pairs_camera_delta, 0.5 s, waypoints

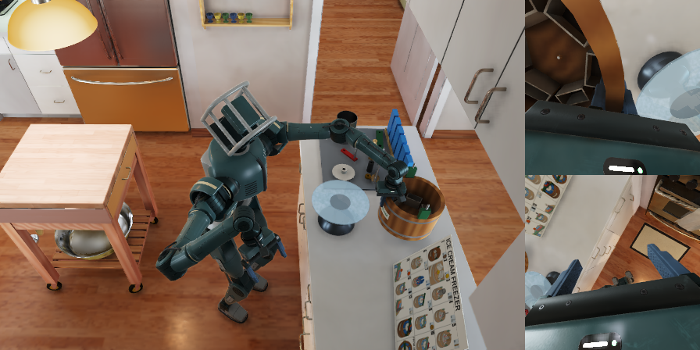R 22 288 1284, 37 77 52, -74 58 -34, 110. L 523 123 1724, -2 68 73, -100 -4 1, 16. Base. Camera 1507, 0 -68 -73

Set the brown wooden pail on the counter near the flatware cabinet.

R: position x=-3 y=+0 z=+0 rotation rx=+0.0 ry=+0.2 rz=-0.1 | L: position x=+2 y=-7 z=-9 rotation rx=-0.4 ry=+4.1 rz=-3.7 grip=-10 | base forward=+0 left=+0 turn_left=+0.0
